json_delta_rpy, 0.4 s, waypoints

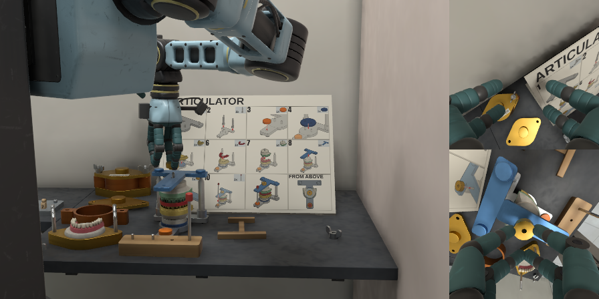R 348 122 153, -4 2 -100, -49 -87 0, 20, tips 18 -18 130, 19 18 131, -19 6 126, -19 -6 126. L 512 320 270, 60 12 -79, 5 -99 -11, 49, tips 18 33 116, 19 -33 116, -19 -32 116, -19 32 116. Base. Camera -428 -743 398, 73 65 -19, 66 -75 -1

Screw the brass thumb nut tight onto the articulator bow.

{"right": {"position": {"x": 1.0, "y": -0.1, "z": -9.1}, "rotation": {"roll": -1.0, "pitch": -0.8, "yaw": 0.0}, "grip": 0.05, "thumb": {"thumb_x": 0.0, "thumb_y": 14.0, "thumb_z": -4.0}, "index": {"index_x": 0.0, "index_y": -25.0, "index_z": -11.0}, "middle": {"middle_x": 0.0, "middle_y": -9.3, "middle_z": -4.6}, "ring": {"ring_x": 0.0, "ring_y": 9.3, "ring_z": -4.5}}, "left": {"position": {"x": 0.0, "y": 0.1, "z": 0.0}, "thumb": {"thumb_x": 0.0, "thumb_y": -0.7, "thumb_z": 0.3}, "index": {"index_x": 0.0, "index_y": -0.3, "index_z": 0.1}, "middle": {"middle_x": 0.0, "middle_y": 0.5, "middle_z": 0.4}, "ring": {"ring_x": 0.0, "ring_y": 0.0, "ring_z": 0.6}}, "base": {"forward": -0.2, "left": 0.0, "turn_left": 0.0}}
